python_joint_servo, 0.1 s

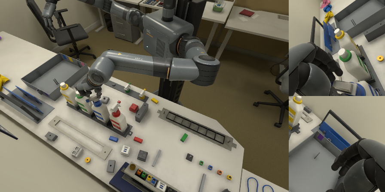R joints 35 89 -4 80 104 -86 -24, 548 -522 322, -1 0 -100, 88 48 -1, 37, tips 16 20 124, 26 73 125, 6 74 125, -13 40 67. L joints 98 71 -83 105 111 -51 -4, 605 101 262, 0 -1 -100, -57 82 -1, 35, tips 17 -18 124, 26 -70 125, 6 -70 125, -13 -40 67. Torso joints 576. Base. Camera 668 581 794, -37 -48 -79, -79 62 0
right.servo_j([0.609, 1.552, -0.071, 1.400, 1.809, -1.504, -0.424])
right.gripper.move(0.037)
right.move_thumb(0.016, 0.020, 0.124)
right.move_index(0.026, 0.073, 0.125)
right.move_middle(0.006, 0.074, 0.125)
right.move_ring(-0.013, 0.040, 0.067)
left.servo_j([1.713, 1.245, -1.442, 1.825, 1.940, -0.894, -0.061])
left.gripper.move(0.035)
left.move_thumb(0.017, -0.018, 0.124)
left.move_index(0.026, -0.070, 0.125)
left.move_middle(0.006, -0.070, 0.125)
left.move_ring(-0.013, -0.040, 0.067)
torso.move(0.576)
base.move(0.000, 0.000, 0.000)

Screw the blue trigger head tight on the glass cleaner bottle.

right.servo_j([0.615, 1.552, -0.073, 1.399, 1.808, -1.507, -0.423])
right.gripper.move(0.038)
right.move_thumb(0.016, 0.019, 0.124)
left.servo_j([1.830, 1.283, -1.605, 1.985, 1.588, -0.845, 0.588])
left.gripper.move(0.030)
left.move_thumb(0.017, -0.024, 0.123)
left.move_index(0.025, -0.070, 0.125)
left.move_middle(0.006, -0.069, 0.124)
torso.move(0.575)
